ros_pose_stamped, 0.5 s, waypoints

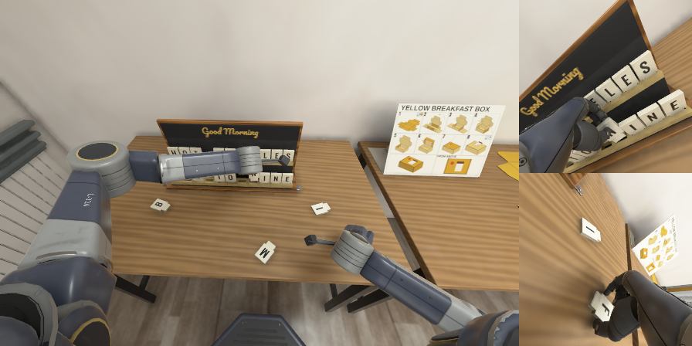R 361 -287 814, -13 -35 -93, 94 -35 0, 30, tips 14 17 124, 15 79 125, 6 44 72, -10 40 64, -21 39 58. L 607 47 902, 13 2 -99, -99 -10 -13, 4, tips 16 -51 121, 21 -70 125, 4 -69 126, -10 -40 67, -21 -39 59. Base. Camera 114 3 1418, 69 3 -72, 4 -100 0
right_pose: {position: {x: 0.3605, y: -0.2871, z: 0.8145}, orientation: {x: 0.807, y: 0.558, z: -0.157, w: 0.111}}
right_gripper: {position: 0.0296}
right_thumb: {thumb_x: 0.0144, thumb_y: 0.0165, thumb_z: 0.1239}
right_index: {index_x: 0.0150, index_y: 0.0786, index_z: 0.1252}
right_middle: {middle_x: 0.0064, middle_y: 0.0437, middle_z: 0.0724}
right_ring: {ring_x: -0.0102, ring_y: 0.0402, ring_z: 0.0645}
right_little: {little_x: -0.0213, little_y: 0.0390, little_z: 0.0583}
left_pose: {position: {x: 0.6072, y: 0.0474, z: 0.9024}, orientation: {x: -0.740, y: 0.670, z: -0.042, w: 0.053}}
left_gripper: {position: 0.0042}
left_thumb: {thumb_x: 0.0155, thumb_y: -0.0505, thumb_z: 0.1210}
left_index: {index_x: 0.0208, index_y: -0.0699, index_z: 0.1250}
left_middle: {middle_x: 0.0038, middle_y: -0.0695, middle_z: 0.1257}
left_ring: {ring_x: -0.0098, ring_y: -0.0403, ring_z: 0.0665}
left_little: {little_x: -0.0209, little_y: -0.0390, little_z: 0.0593}
base: {forward: 0.0000, left: 0.0000, turn_left: 0.000}

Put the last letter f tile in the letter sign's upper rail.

right_pose: {position: {x: 0.3599, y: -0.2871, z: 0.8131}, orientation: {x: 0.807, y: 0.558, z: -0.159, w: 0.109}}
right_gripper: {position: 0.0266}
right_thumb: {thumb_x: 0.0155, thumb_y: 0.0180, thumb_z: 0.1246}
right_index: {index_x: 0.0151, index_y: 0.0761, index_z: 0.1257}
right_middle: {middle_x: 0.0064, middle_y: 0.0437, middle_z: 0.0684}
right_ring: {ring_x: -0.0101, ring_y: 0.0413, ring_z: 0.0607}
right_little: {little_x: -0.0205, little_y: 0.0400, little_z: 0.0546}
left_pose: {position: {x: 0.6047, y: 0.0505, z: 0.8809}, orientation: {x: -0.692, y: 0.710, z: -0.077, w: 0.105}}
left_gripper: {position: 0.0000}
left_thumb: {thumb_x: 0.0150, thumb_y: -0.0637, thumb_z: 0.1143}
left_index: {index_x: 0.0207, index_y: -0.0596, index_z: 0.1225}
left_middle: {middle_x: 0.0043, middle_y: -0.0589, middle_z: 0.1221}
left_ring: {ring_x: -0.0096, ring_y: -0.0406, ring_z: 0.0662}
left_little: {little_x: -0.0206, little_y: -0.0390, little_z: 0.0592}
base: {forward: 0.0000, left: -0.0001, turn_left: 0.000}
